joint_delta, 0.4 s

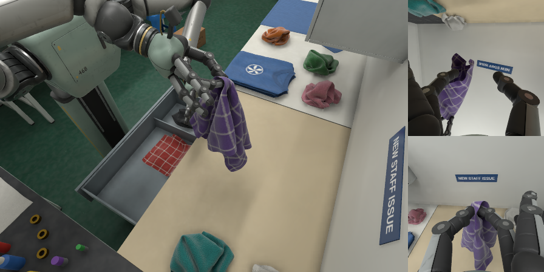R joints 135 30 -103 110 -63 -26 -110, 669 -59 1296, 92 15 -36, 17 -99 0, 0, tips 0 -10 146, 23 84 143, 0 6 148, -23 77 145. L joints 83 58 -118 134 33 -44 -23, 571 91 1013, 87 -45 -21, 45 89 -4, 59, tips 0 39 145, 23 -103 129, 0 -37 147, -23 -103 129. Torso joints 692. Base. Camera 835 -377 1592, -32 49 -81, 86 50 -4

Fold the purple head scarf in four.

Rt500526484i500505497m500460472r500500500 L453490525490552509606486t500493500i500500500m500508500r500500500 B500500500
